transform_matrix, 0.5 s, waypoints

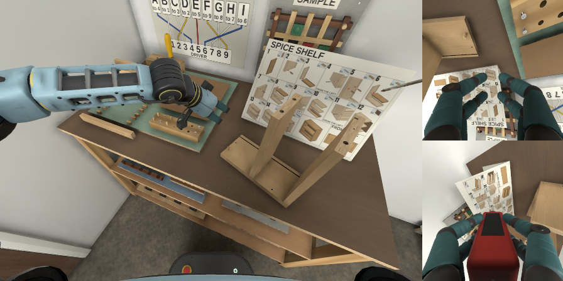R 364 -402 390, 64 0 -76, -59 64 -49, 29, tips 19 -22 130, 19 23 130, -19 26 130, -19 -25 130. L 529 -24 156, 45 -49 -75, 75 66 1, 18, tips 19 17 131, 19 -17 131, -19 -16 131, -19 16 131. Base. Head 0 52. Camera 127 -3 518, 62 0 -79, 0 -100 0
right matrix: -0.492 -0.586 0.644 0.364 -0.765 0.643 0.001 -0.402 -0.415 -0.493 -0.765 0.390; gripper: 0.029; thumb: 0.019 -0.022 0.130; index: 0.019 0.023 0.130; middle: -0.019 0.026 0.130; ring: -0.019 -0.025 0.130
left matrix: -0.487 0.751 0.445 0.529 0.568 0.660 -0.492 -0.024 -0.664 0.013 -0.748 0.156; gripper: 0.018; thumb: 0.019 0.017 0.131; index: 0.019 -0.017 0.131; middle: -0.019 -0.016 0.131; ring: -0.019 0.016 0.131
base: 0.000 0.000 0.000
head: 0.000 0.906

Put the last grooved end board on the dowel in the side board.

right matrix: -0.491 -0.585 0.646 0.364 -0.765 0.644 0.001 -0.401 -0.416 -0.494 -0.764 0.391; gripper: 0.014; thumb: 0.018 0.013 0.111; index: 0.021 -0.028 0.086; middle: -0.017 -0.028 0.085; ring: -0.017 0.029 0.087
left matrix: -0.487 0.752 0.445 0.529 0.568 0.659 -0.493 -0.023 -0.664 0.013 -0.748 0.156; ring: -0.019 0.017 0.131
base: 0.065 0.129 -0.173
head: -0.002 0.907
